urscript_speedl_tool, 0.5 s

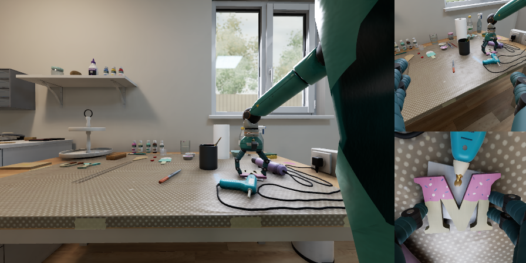R 225 174 552, -1 100 -1, -98 -1 20, 76, tips 0 -51 145, 12 43 147, -12 42 147. L -255 -111 84, 43 19 88, 88 14 -46, 126, tips 0 75 145, 12 -74 147, -12 -74 147. Camera 193, 0 1 100, 100 0 0

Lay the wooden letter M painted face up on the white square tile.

speedl(in_tool([0.000, 0.000, 0.000, 0.00, 0.00, 0.00]), a=5) # right
rq_move(7) # right
set_thumb([0.000, -0.064, 0.001]) # right
set_index([0.000, 0.071, 0.004]) # right
set_middle([0.000, 0.073, 0.003]) # right
speedl(in_tool([0.000, 0.000, 0.000, 0.00, 0.00, 0.00]), a=5) # left
rq_move(0) # left
set_thumb([0.000, 0.000, 0.000]) # left
set_index([0.000, 0.000, 0.000]) # left
set_middle([0.000, 0.000, 0.000]) # left
